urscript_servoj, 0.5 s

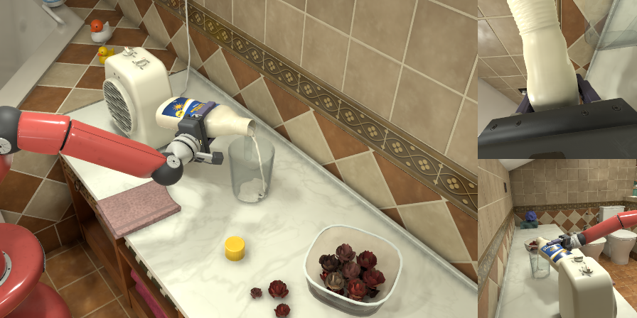R joints 40 28 9 92 103 61 -44, 703 -190 197, 89 46 -1, 6 -15 -99, 66. Torso joints 153. Camera 99 -1112 1004, 45 61 -65, 80 -60 0
servoj([0.6953, 0.4969, 0.1561, 1.6046, 1.7964, 1.0691, -0.7679])
rq_move(103)
set_torso([0.153])

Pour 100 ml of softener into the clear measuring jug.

servoj([0.6961, 0.4961, 0.1572, 1.6042, 1.7984, 1.0702, -0.7552])
rq_move(126)
